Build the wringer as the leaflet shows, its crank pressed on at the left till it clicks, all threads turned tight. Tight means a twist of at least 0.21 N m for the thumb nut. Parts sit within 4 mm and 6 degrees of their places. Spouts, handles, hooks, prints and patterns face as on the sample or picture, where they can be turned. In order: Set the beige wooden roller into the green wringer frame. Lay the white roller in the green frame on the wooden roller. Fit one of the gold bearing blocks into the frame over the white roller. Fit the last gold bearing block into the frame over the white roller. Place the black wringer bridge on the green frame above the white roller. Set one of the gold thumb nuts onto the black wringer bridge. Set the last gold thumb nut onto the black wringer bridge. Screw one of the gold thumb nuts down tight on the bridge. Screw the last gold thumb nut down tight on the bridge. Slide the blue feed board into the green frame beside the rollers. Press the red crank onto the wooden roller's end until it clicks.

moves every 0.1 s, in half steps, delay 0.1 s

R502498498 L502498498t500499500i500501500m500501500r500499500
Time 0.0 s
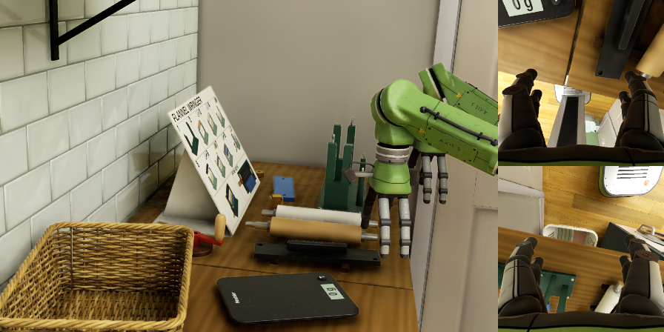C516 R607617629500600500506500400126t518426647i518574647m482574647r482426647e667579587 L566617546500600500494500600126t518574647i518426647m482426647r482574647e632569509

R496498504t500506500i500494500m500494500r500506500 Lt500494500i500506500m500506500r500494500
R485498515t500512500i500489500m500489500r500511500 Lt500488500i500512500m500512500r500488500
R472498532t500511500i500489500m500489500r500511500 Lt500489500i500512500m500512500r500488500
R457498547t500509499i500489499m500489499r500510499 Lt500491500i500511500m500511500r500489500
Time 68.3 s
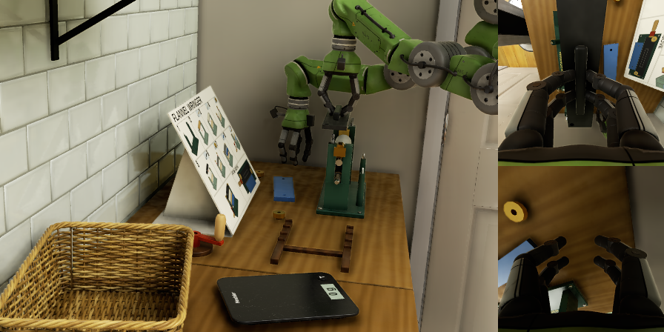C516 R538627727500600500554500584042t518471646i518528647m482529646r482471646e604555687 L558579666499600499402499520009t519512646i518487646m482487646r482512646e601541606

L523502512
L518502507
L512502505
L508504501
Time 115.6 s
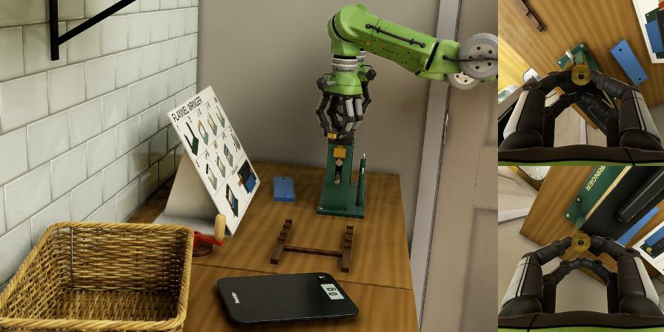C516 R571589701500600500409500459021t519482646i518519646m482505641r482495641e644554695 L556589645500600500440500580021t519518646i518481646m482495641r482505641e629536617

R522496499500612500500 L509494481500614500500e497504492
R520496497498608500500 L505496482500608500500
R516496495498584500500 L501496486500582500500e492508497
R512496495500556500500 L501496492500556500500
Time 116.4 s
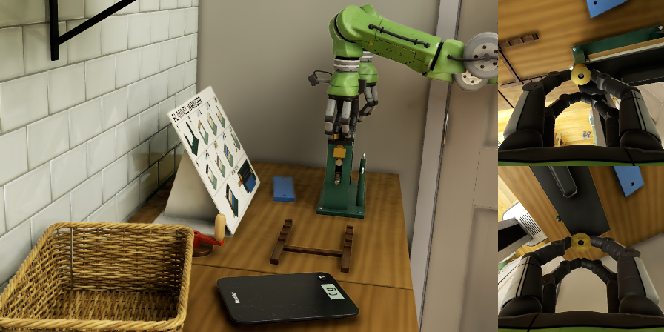C516 R575589701500600500418500557022t518482646i518519646m482505641r482495641e648554695 L557589641501600500538499593021t520518646i518481646m482495641r482505641e629536615

hold
hold
R508494497500530500500 Li501539478
R510492493498560500500 Li501539478
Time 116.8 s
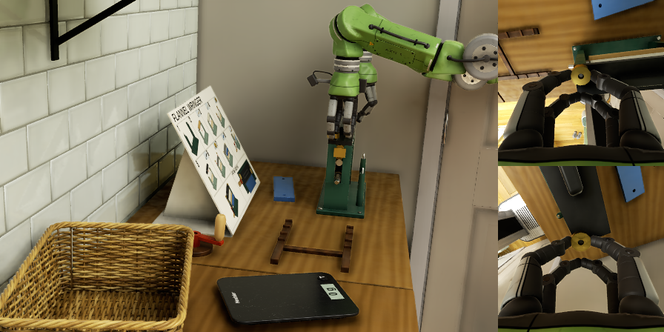C516 R575589701500600500416500554022t519482646i518519646m482505641r482495641e648554695 L557589641500600500533500595021t519518646i518481646m482495641r482505641e629537615

R511494491500572500500 Li501539478
R511494491500574500500 Li501539478
R509494491500572502500 Lt499474488i501539478
R502496500500484500500i499461478r500522486 Li501539478
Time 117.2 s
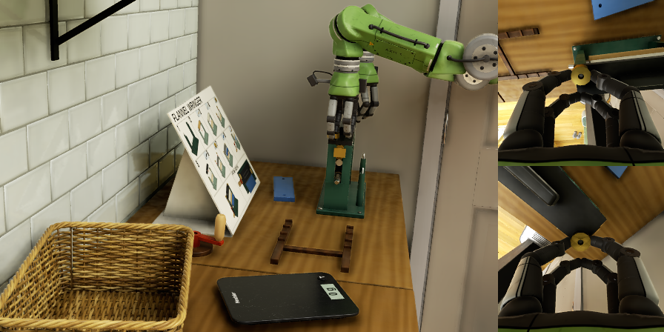C516 R577589700501600500453500588022t517481646i518519646m482505641r482495641e649554694 L557589641500600500533500595021t519518646i518481646m482495641r482505641e629537615

Ri499463479 Li501539477
R496496498i498463479 Li501540477
Ri498464479 Li501540477
Ri498464480 Li501540477
R495496492t500520492i499473487m500484491r500516491 Lt500481492i501530486m500516491r500484491
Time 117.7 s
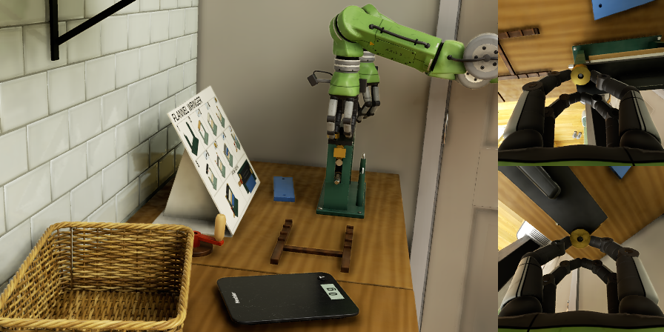C516 R577589701501600500442500581020t519482646i518517645m482505641r482495641e649553695 L557589641500600500532500595021t518518646i518481646m482495641r482505641e629537615

R493494488500496502500t500506498i500492497m500495498r500505498 Lt500494498i500509497m500505498r500495498
R491494487498494504500t500499500i500501500m500501500r500499500 L504496500t500501500i500499500m500499500r500501500
R491494489498488504500i500501500m500501500r500499500 Lt500501500i500499500m500499500r500501500
R493494492500476502500t501499500i500500499m500501500r500499500 Lt500502500i500500499m500499500r500501500
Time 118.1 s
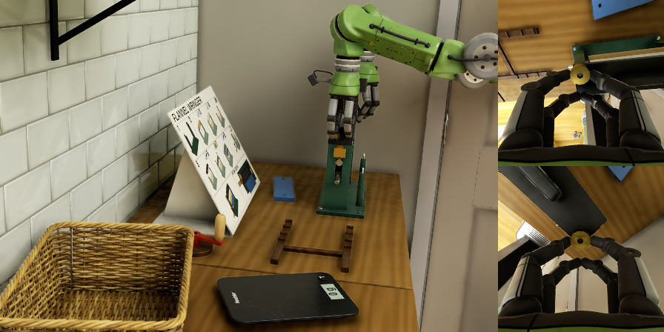C516 R576589700499600500440500580026t518479647i518521646m482507642r482493642e649553694 L557589641500600500532500595025t519519646i518478647m482493642r482506642e629537615

R494498500502438500500t500499500i500500499m500502500r500498500 Lt500503500i500500499m500498500r500502500
R492498507502402500500t500495500i500504500m500509501r500491501 Lt500506500i500495500m500491502r500510502
R489496509500386500500i500506501m500513503r500487503 L504494500t500508500m500486503r500515503
R486496507500384500500t500497500i500504501m500514504r500487504 L504492500m500486503r500515503
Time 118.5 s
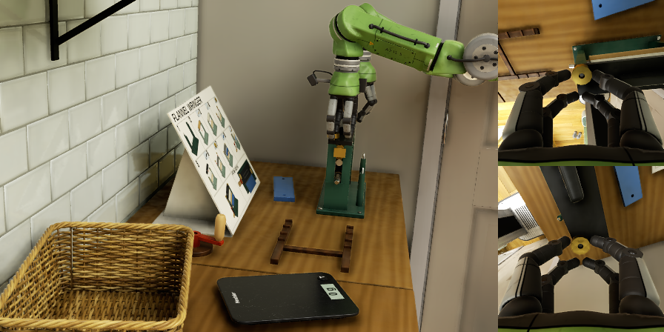C516 R574588700500600500409499541031t519476646i518522646m482512643r482488642e648551694 L557589641500600500533500595032t519524646i518476646m482488643r482512643e629537615

R486498501500384500500m500510503r500490503 L502488500t500501500m500489503r500511503
R486500497500382500500m500506502r500494502 L502486498m500493502
R485498491500382502500 L502486498r500504501
R487498487502384502500m500502500 L504488498m500498501
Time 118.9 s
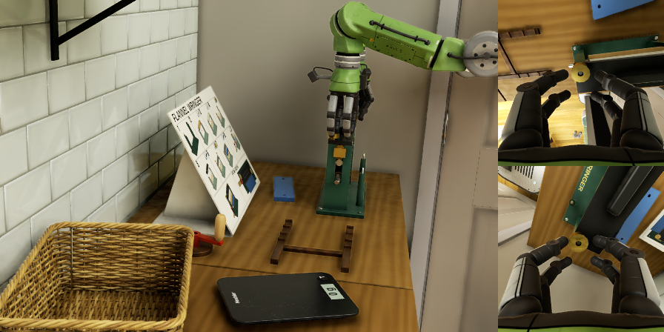C516 R570588700500600499409500458036t519474646i518526646m482524646r482476646e645546695 L557586641500600500533500594038t519527646i518473647m482475646r482525646e629535615

R491496485502384502500r500499500 L504492498
R495496484502384500500t500501500m500501500r500499500 L504494500m500499500
R499498484500384500500t500502500
R501498484500394500500
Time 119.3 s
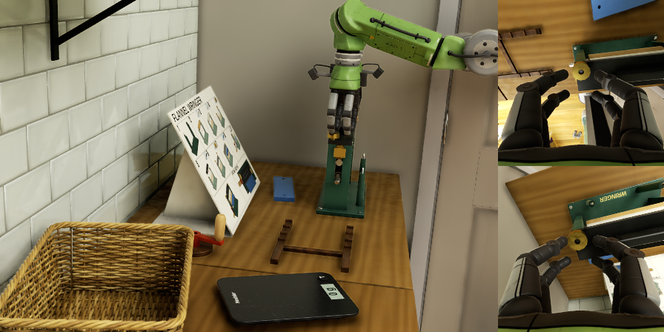C516 R568588697500600500471500404036t519473647i518526646m482525646r482475646e644541694 L557585641500600500533500594038t519527646i518473647m482473647r482527646e629535615

R501498490500434500500
hold
Rt500499500e502480500
Re502480502
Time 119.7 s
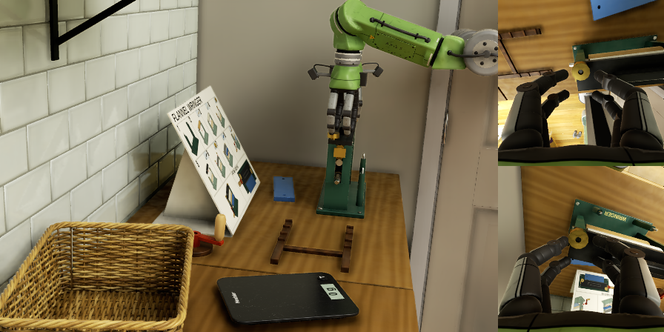C516 R567588696500600500511500401034t519475647i518526646m482525646r482475646e644539693 L557585641500600500533500594038t519527646i518473647m482473646r482527646e629534615

hold
hold
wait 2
L502500498
R502500500
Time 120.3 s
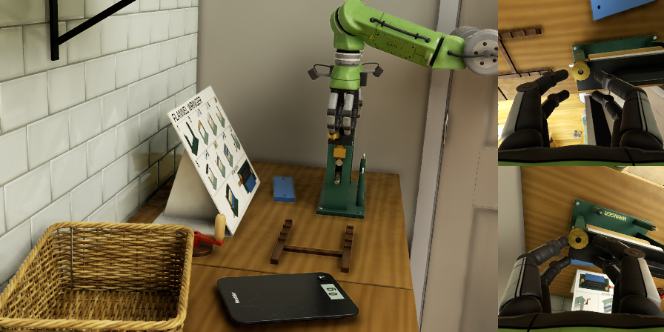C516 R567588696500600500510500400035t519474647i518526646m482525646r482475646e644537693 L557585641500600500533500594038t519527646i518473647m482473646r482527646e629535615

hold
R502498498 L502498500
hold
Rt500501500
R506498504t500506500i500494500m500494500r500506500
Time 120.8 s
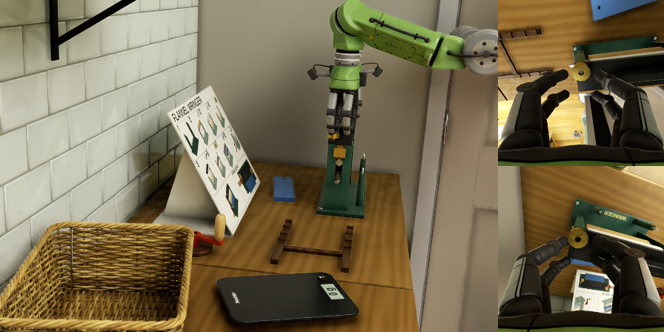C516 R567588696500600500510500400035t519474647i518526646m482525646r482475646e644537693 L557585641500600500533500594038t519527646i518473647m482473646r482527646e629534615

R511500507502502500500t500512500i500489500m500489500r500511500
R511500507502506500500t500505499i500493499m500493499r500507499
R506498504500512500500t500511495i500484493m500484493r500516493
R504498504500524500500t500520489i500470484m500473485r500527485
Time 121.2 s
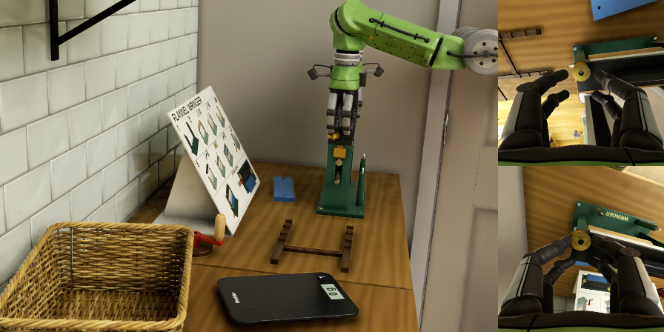C516 R568588697500600500507500400025t518480647i518521647m482516646r482483646e645538693 L557585641500600500533500594038t519527646i518473647m482473646r482527646e629535615

R504498506500538502500t500525487i500464480m500470482r500530482
R505496508500548502500i500465481m500480489r500520489
R505496508500552500500t501527487i500462479m500478488r500522488
R504498500500498500500
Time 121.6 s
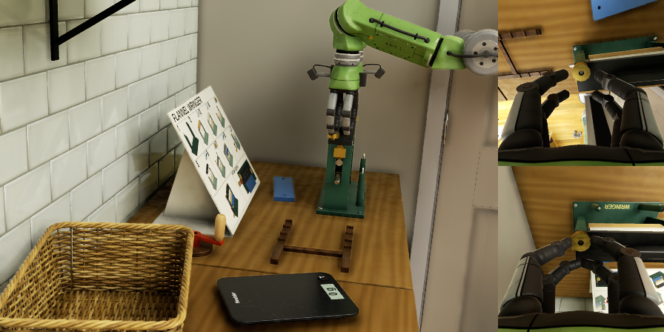C516 R568589698499600500480500402022t517481645i518519645m482505640r482495640e645540693 L557585641500600500533500594038t519527646i518473647m482473646r482527646e629535615

hold
hold
hold
hold
R504496500t501524489i499465482m500480488r500520488 L504486500i500501500m500501500
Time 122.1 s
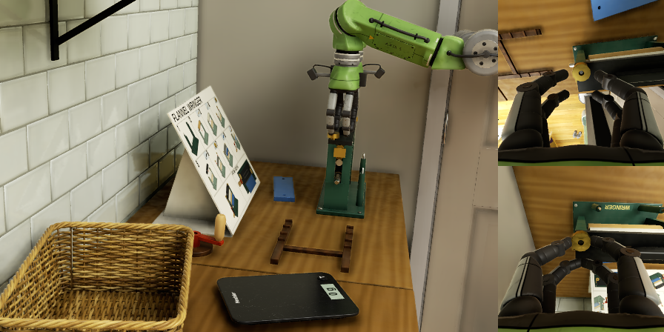C516 R568589698499600500486500401022t517481645i518519646m482505641r482495641e645540693 L557585641500600500533500594038t519527646i518473647m482473646r482527646e629535615

Rt501511496i500483494m500491495r500509495 L504472500t500496500i500505500m500505500r500496500
Rt500499500i500500501m500500501r500500501 L504458500
Ri500501500m500501500r500499500 L504452498t500496500
Rt500499500i500501500m500501500r500499500 L504456498i500504499m500504499r500497500
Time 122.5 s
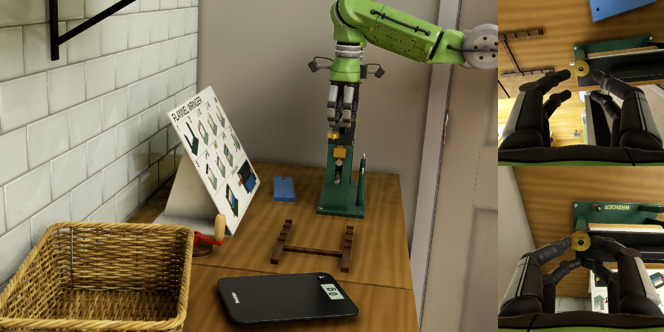C516 R568589698499600500486500401025t517480646i518521647m482506642r482494642e645540693 L557579641500600500533500595030t519523646i518477647m482477646r482524646e629532615

R504496500t500499499i500501499m500501499r500499499 L504468500t500493498i500511496m500510497r500490497
R502482500t500497500i500503500m500503500r500497500 L502484500t500499500i500503500m500502500r500498500
R502466500t501489500i500510500m500517503r500483503 Lt500501501i500497501m500497501r500501501
R502448500t501484501i500515500m500525504r500475504
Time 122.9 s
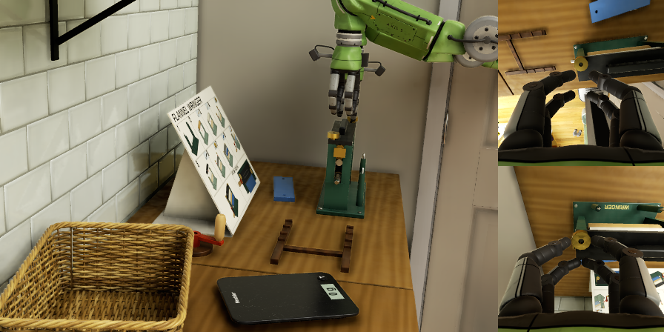C516 R568586698499600500485500401030t517477646i518523646m482509642r482491642e645539693 L557574641500600500533500594020t519519646i518483645m482483645r482518645e628527615

R504438498t501483501i500517500m500528504r500473504
R504442498t500490500i500511500r500481502
R504460500t500496500m500511501r500489501 Lr500501500
R504480500
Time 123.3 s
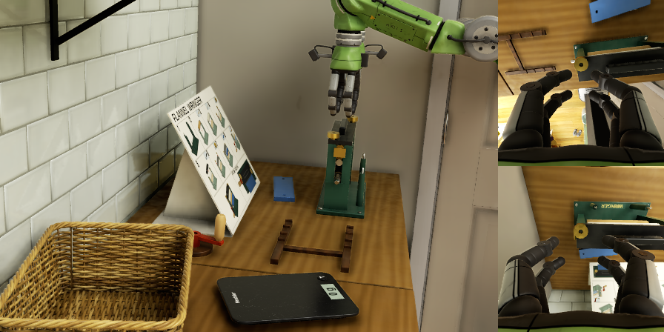C516 R568575698499600500485500401065t518459646i518540646m482537646r482463646e644532693 L557574641500600500533500594027t519522647i518479646m482478646r482521647e628527615

Rm500503500r500497500
hold
hold
B502501500
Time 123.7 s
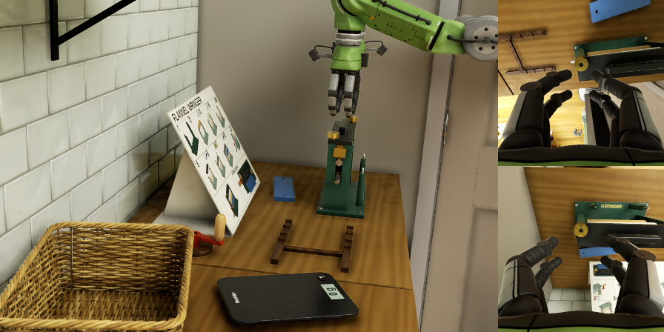C516 R568574698499600500485500401066t518459647i518541646m482541646r482459646e644530693 L557574641500600500533500594027t519522647i518478646m482478646r482522647e628527615

B509504500
B519509499
B528514499
B536519498
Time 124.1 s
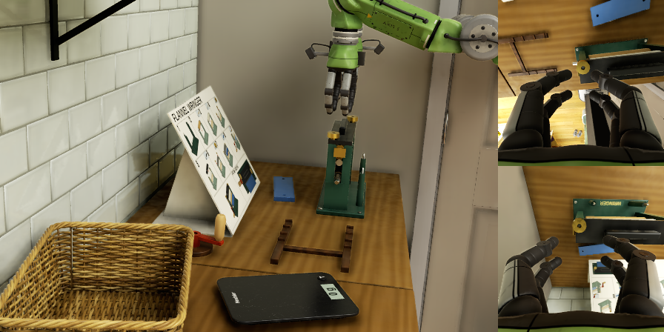C516 R565573697499600500485500401066t518459647i518541646m482541646r482459646e640530693 L553573640500600500533500594027t519522647i518478646m482478646r482522647e624527614

B541521499
B545522498
B545522498
B543522498
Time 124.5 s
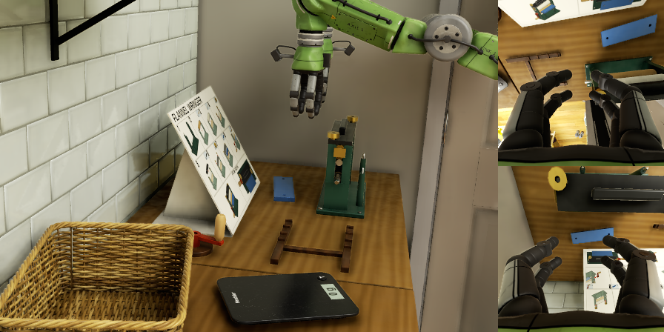C516 R543574692500600500484500401066t518459647i518541646m482541646r482459646e622530688 L531575635501600500533499594027t519522647i518478646m482478646r482522647e606527610

B538520499
B532516499
B524512499
B515507499
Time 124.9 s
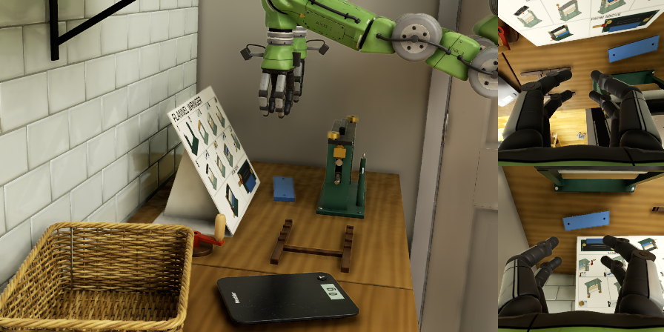C516 R528574688500600501484500401066t518459647i518541646m482541646r482459646e605530683 L515574631501600500534499594027t519522647i518478646m482478646r482522647e589527605

hold
hold
hold
hold
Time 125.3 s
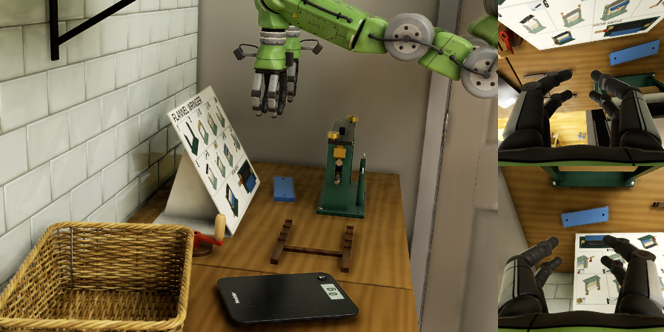C516 R525574687500600500484500401066t518459647i518541646m482541646r482459646e601530682 L513574631500600500534499594027t519522647i518478646m482478646r482522647e585527604

hold
hold
hold
hold
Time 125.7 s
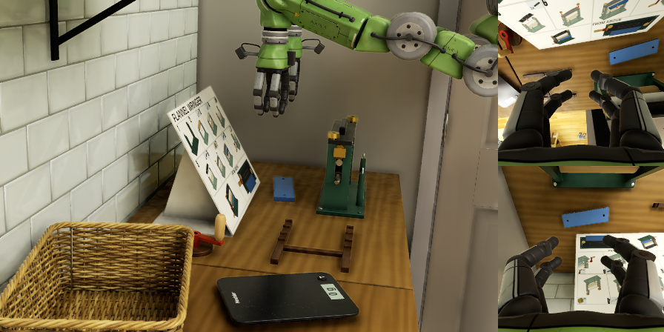C516 R526574688500600500484500401066t518459647i518541646m482541646r482459646e601530682 L513574631500600500534500594027t519522647i518478646m482478646r482522647e584527604

hold
hold
R508512501500490500500
R504530502500478500500
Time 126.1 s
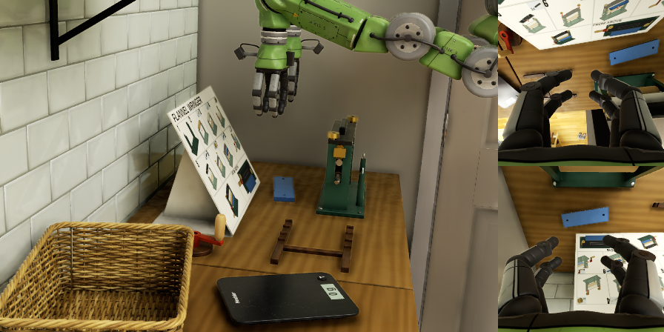C516 R526574688499600500485500401066t518459647i518541646m482541646r482459646e601530682 L513574631500600500534500594027t519522647i518478646m482478646r482522647e584527604

R504556504500460500500
R505574508500442500500
R509588509500422500500
R511590509500410500500
